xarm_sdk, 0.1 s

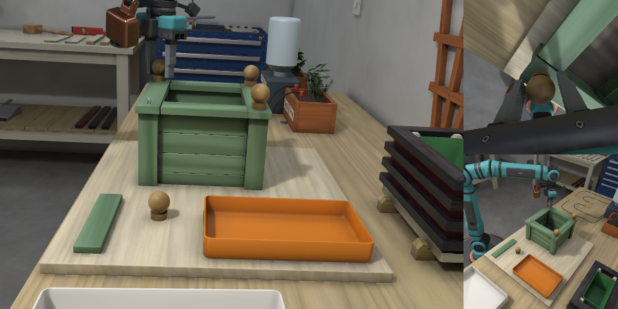R 508 316 202, 0 0 -100, 74 -68 0, 44. Camera 542 -795 396, 12 94 -33, 99 -10 6
arm.set_servo_cartesian([508.2, 316.1, 202.2, -179.9, 0.0, 47.4])
arm.set_gripper_position(344)

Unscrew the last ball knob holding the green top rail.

arm.set_servo_cartesian([508.2, 316.2, 202.3, -179.8, 0.1, 53.1])
